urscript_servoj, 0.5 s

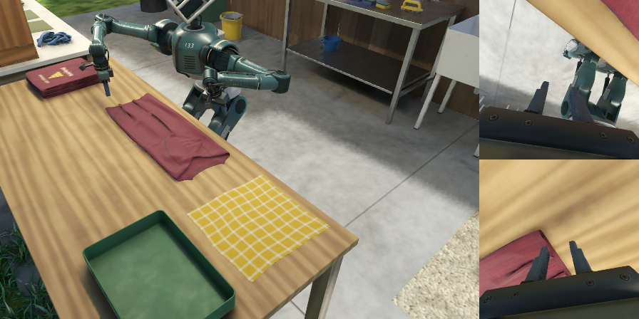R joints 110 40 -106 100 -76 85 -98, 465 -175 82, 1 -1 -100, -42 -91 0, 37. L joints 110 98 -102 138 111 -109 58, 197 342 63, -34 -8 -94, 22 -97 0, 38. Torso joints 255. Base. Camera 1190 1381 926, -57 -53 -62, -68 73 0
servoj([1.9199, 0.7003, -1.8446, 1.7468, -1.3261, 1.4871, -1.7053]) # right
rq_move(169) # right
servoj([1.9209, 1.7064, -1.7795, 2.4155, 1.9445, -1.8947, 1.0125]) # left
rq_move(168) # left
set_torso([0.255])
set_base([0.000, 0.000, 0.0000])

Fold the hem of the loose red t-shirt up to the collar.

servoj([1.9195, 0.6996, -1.8446, 1.7463, -1.3265, 1.4863, -1.7051]) # right
servoj([1.9202, 1.7051, -1.7805, 2.4135, 1.9439, -1.8947, 1.0114]) # left
set_base([-0.009, -0.073, 0.2116])
